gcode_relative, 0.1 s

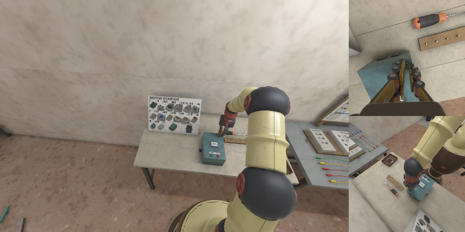R 612 -198 122, -1 0 -100, -38 -93 0, 8. Base. Camera 59 184 972, 66 -4 -75, -6 -100 0

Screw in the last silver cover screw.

G91 G1 X1.4 Y1.6 Z0.0 A0.0 B0.0 C-12.8 S0.0
